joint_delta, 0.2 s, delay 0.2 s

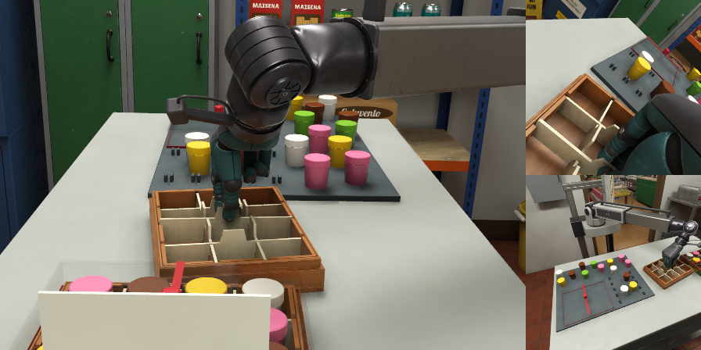R joints -29 91 283 -37 -103 106, 750 266 936, 2 -2 -100, 16 -99 2, 0, tips 15 41 122, 23 54 121, 6 54 123, -8 29 64, -17 31 57. Torso joints 621. Base. Camera 753 1011 1240, -6 -94 -33, -100 5 3

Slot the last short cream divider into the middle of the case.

R501494500502504502501t500505498i500499500m500497499r500500499l501500500
